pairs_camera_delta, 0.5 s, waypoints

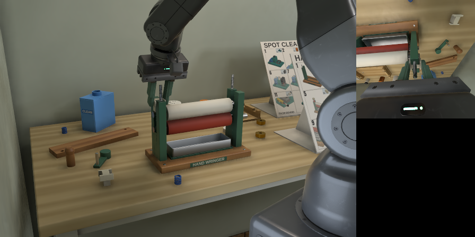R -50 -47 882, -15 77 62, -92 13 -38, 29. Base. Camera 1230, 0 -95 -32

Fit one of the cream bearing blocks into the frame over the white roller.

position x=+0 y=+0 z=+0 rotation rx=-0.1 ry=-0.5 rz=-0.1 grip=+13 | base forward=+1 left=+0 turn_left=+0.0
